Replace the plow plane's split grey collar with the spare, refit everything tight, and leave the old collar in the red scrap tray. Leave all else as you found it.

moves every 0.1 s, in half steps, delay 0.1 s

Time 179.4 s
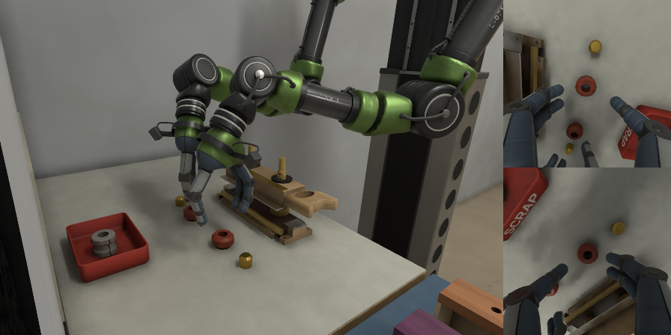C520 R471570415500600500505500600056t500463645i512535647m488536647e536529489 L489570388500600500427500432066t500542645i512459647m488459647e587525413

R502566500 L502566501t500491499i500507499m500507499
R502566500 L502566501t500499500i500502500m500502500
R502556500 L502556501
R502534500 L502536500
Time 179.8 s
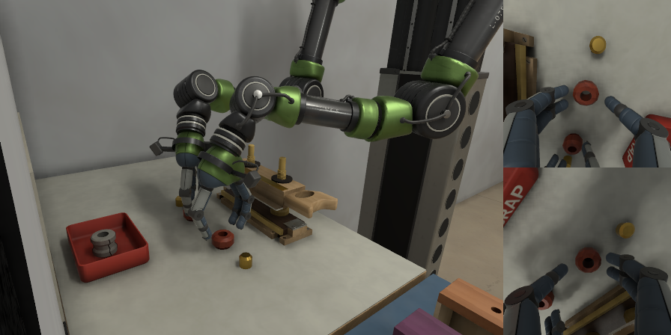C520 R471580415500600500505500600056t500463645i512535647m488536647e537530489 L489580388500600500427500432053t500535645i512465646m488465646e588525414

R502518501 Lt500501500i500499500m500499500
hold
hold
hold
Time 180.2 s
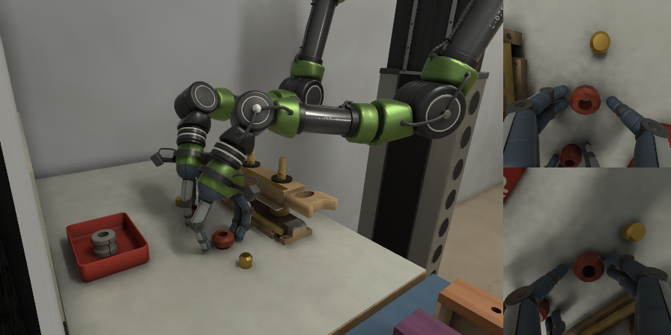C520 R471584415500600500505500600056t500463645i512535647m488536647e537530489 L489584388500600500427500432056t500537645i512464647m488464647e588525414

L502498501
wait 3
L502498501
hold
hold
R502500500t500508500i500491500m500491500 L500502502t500492500i500508500m500508500
R504504499t500512500i500488500m500488500 L500504502t500488500i500512500m500512500
Rt500508500i500493500m500492500 Lt500492500i500508500m500508500
